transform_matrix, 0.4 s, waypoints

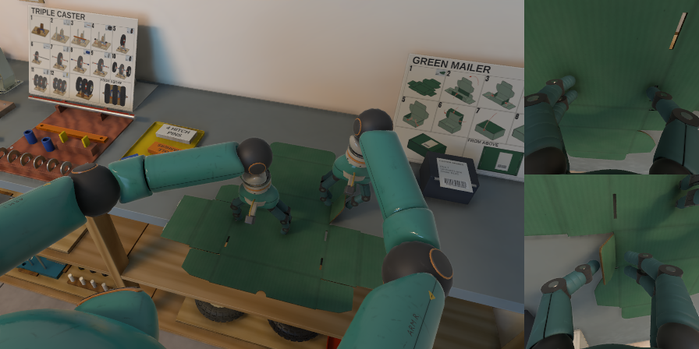R 623 -239 918, 5 12 -99, -1 99 12, 34, tips 0 -26 145, 12 25 146, -12 25 146. L 537 -66 878, 15 -4 -99, 1 100 -4, 101, tips 0 59 145, 12 -58 146, -12 -58 147. Base. Camera 3 -207 1551, 71 19 -68, 28 -96 2
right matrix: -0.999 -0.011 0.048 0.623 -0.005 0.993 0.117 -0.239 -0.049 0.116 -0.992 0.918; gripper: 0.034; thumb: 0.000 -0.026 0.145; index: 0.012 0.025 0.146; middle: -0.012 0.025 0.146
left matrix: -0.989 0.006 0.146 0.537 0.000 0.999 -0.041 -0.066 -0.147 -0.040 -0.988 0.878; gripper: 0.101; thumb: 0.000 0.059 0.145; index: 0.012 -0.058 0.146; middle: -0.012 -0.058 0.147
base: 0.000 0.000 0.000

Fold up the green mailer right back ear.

right matrix: -0.999 -0.010 0.040 0.624 -0.005 0.993 0.121 -0.238 -0.041 0.120 -0.992 0.917; gripper: 0.019; thumb: 0.000 -0.018 0.145; index: 0.012 0.017 0.146; middle: -0.012 0.017 0.146
left matrix: -0.989 0.001 0.146 0.537 -0.001 1.000 -0.016 -0.065 -0.146 -0.016 -0.989 0.868; gripper: 0.085; thumb: 0.000 0.056 0.146; index: 0.012 -0.056 0.148
